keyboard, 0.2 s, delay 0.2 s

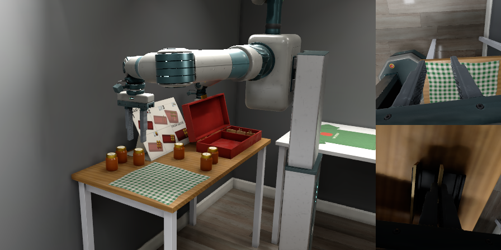R 93 627 2350, 0 100 0, 42 0 91, 4. L -183 400 1273, 0 100 0, -89 0 46, 46. Base. Camera 700, 0 26 96, 100 -1 0

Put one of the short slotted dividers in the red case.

R> d22 r27 w30 q8 j1 x4
